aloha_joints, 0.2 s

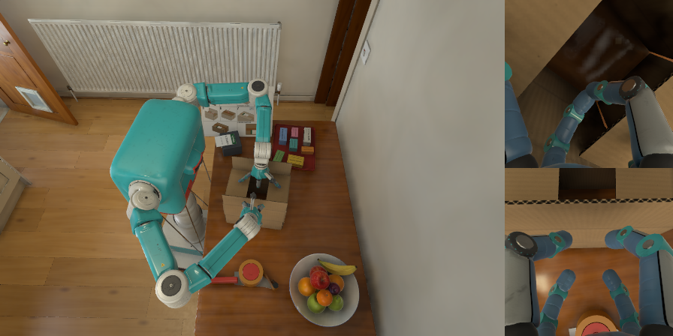R joints 69 71 -62 115 115 -56 95, 417 -154 1038, 0 65 -76, 72 -53 -45, 45, tips 0 -29 123, 29 0 123, 0 29 124, -28 0 123. L joints 90 36 -85 101 -85 66 -8, 413 23 954, -1 -21 -98, 0 -98 21, 0, tips 0 6 119, 95 0 110, 0 -2 116, -90 0 114. Torso joints 466. Base. Camera 491 -665 2129, -9 55 -83, 98 17 1
[1.576, 0.627, -1.479, 1.768, -1.491, 1.150, -0.137, 0.00, 0.000, 0.006, 0.119, 0.095, 0.000, 0.110, 0.000, -0.002, 0.116, -0.090, 0.000, 0.114, 1.201, 1.233, -1.080, 2.002, 2.011, -0.984, 1.658, 0.35, 0.000, -0.029, 0.123, 0.029, 0.000, 0.123, 0.000, 0.029, 0.124, -0.028, 0.000, 0.123, 0.466, 0.000, 0.000, 0.000]

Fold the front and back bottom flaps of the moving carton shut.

[1.538, 0.608, -1.506, 1.752, -1.529, 1.121, -0.139, 0.00, 0.000, 0.010, 0.121, 0.094, 0.000, 0.110, 0.000, -0.009, 0.120, -0.089, 0.000, 0.113, 1.202, 1.232, -1.082, 2.001, 2.008, -0.985, 1.661, 0.35, 0.000, -0.029, 0.123, 0.029, 0.000, 0.124, 0.000, 0.029, 0.124, -0.029, 0.000, 0.124, 0.465, 0.000, 0.000, 0.000]
